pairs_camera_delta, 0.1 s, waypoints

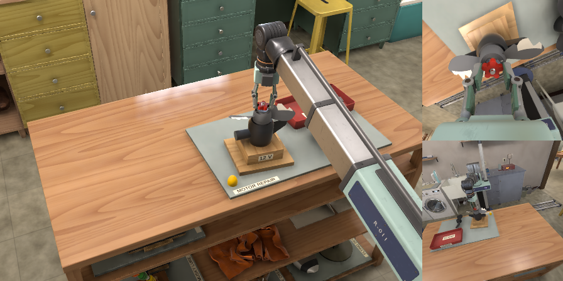R 161 -116 1397, -1 76 65, 100 5 -4, 37. Base. Camera 1044, 1 -76 -65

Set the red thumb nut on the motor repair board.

position x=+0 y=-1 z=+0 rotation rx=+0.3 ry=-18.8 rz=-16.1 grip=-37 | base forward=+0 left=+0 turn_left=+0.0
